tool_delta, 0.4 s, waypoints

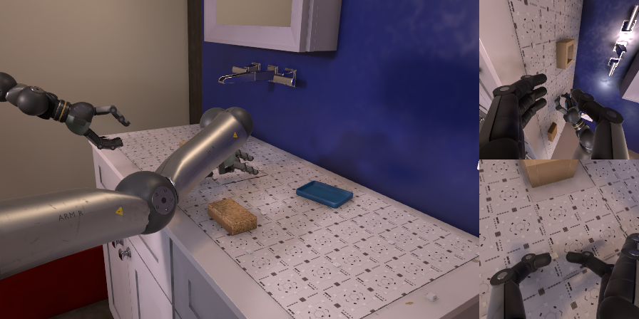R -52 400 1000, -3 77 64, 97 -15 22, 21, tips 0 -21 129, 23 101 130, 0 18 131, -23 103 129. L -336 307 1076, 83 43 34, 40 -90 17, 40, tips 0 30 145, 23 -28 146, 0 -28 147, -23 -28 146. Camera 1311, 1 34 94, 100 -3 0

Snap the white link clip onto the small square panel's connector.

R495510502484484527498t500501500i500501499m500501500r500500501 L500500500500500500501t500500500i500500500m500499500r500500500
